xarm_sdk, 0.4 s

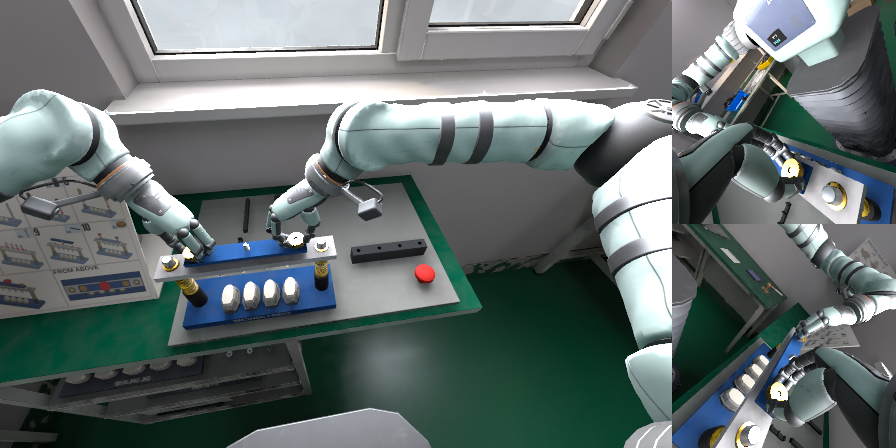R 422 2 202, 0 0 -100, 3 100 0, 18, tips 13 24 104, 20 54 105, 5 55 105. L 421 167 203, 0 0 -100, 45 89 0, 22, tips 14 -21 104, 19 -55 105, 5 -56 105. Base. Head -9 41. Camera 151 -13 549, 64 -12 -76, -16 -99 2
right.set_servo_cartesian([422.4, 2.3, 202.4, 179.8, -0.1, 178.1])
right.set_gripper_position(188)
right.move_thumb(12.8, 24.0, 103.6)
right.move_index(20.1, 53.6, 105.1)
right.move_middle(5.1, 55.3, 105.3)
left.set_servo_cartesian([421.2, 166.9, 203.3, -179.9, -0.1, 153.0])
left.set_gripper_position(231)
left.move_thumb(14.0, -21.1, 104.4)
left.move_index(19.4, -55.2, 105.1)
left.move_middle(5.4, -56.0, 105.4)
base.move(0.0, 0.0, 0.0)
head.move(-9.2, 41.0)

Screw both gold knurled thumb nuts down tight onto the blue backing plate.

right.set_servo_cartesian([422.2, 2.3, 202.8, 179.8, -0.1, 178.2])
right.set_gripper_position(33)
right.move_thumb(11.7, 36.4, 100.2)
right.move_index(19.3, 47.6, 103.1)
right.move_middle(5.1, 48.4, 103.3)
left.set_servo_cartesian([420.1, 166.7, 203.2, -180.1, -0.1, 187.5])
left.set_gripper_position(338)
left.move_thumb(13.9, -16.8, 104.4)
left.move_index(19.1, -61.0, 105.1)
left.move_middle(5.4, -61.3, 105.4)
base.move(0.1, 0.0, 0.0)
